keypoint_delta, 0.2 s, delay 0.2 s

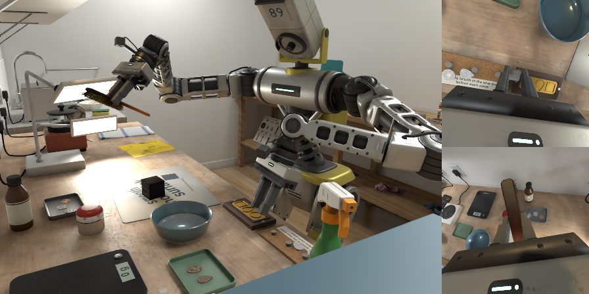R -288 143 928, -48 63 -61, -79 0 61, 24. L 95 375 759, -38 92 -13, -50 -8 86, 23. Base. Camera 1324, 0 29 96, 100 0 0

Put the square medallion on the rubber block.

R457499552459500531500500506 L421478556515504491487499528 B500500500
